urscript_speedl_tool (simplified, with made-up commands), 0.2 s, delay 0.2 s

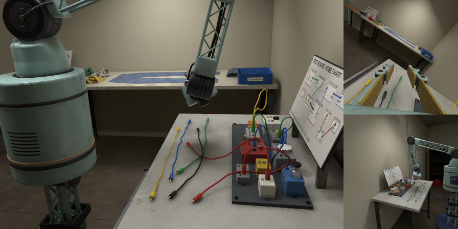R 96 347 1307, 2 36 93, 93 -34 11, 52. Base. Camera 501, -2 31 95, 100 5 0

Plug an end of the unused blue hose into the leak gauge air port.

speedl(in_tool([-0.006, -0.061, 0.144, -0.29, -0.14, 0.63]), a=5)
rq_move(179)
set_base([0.000, 0.000, 0.00])
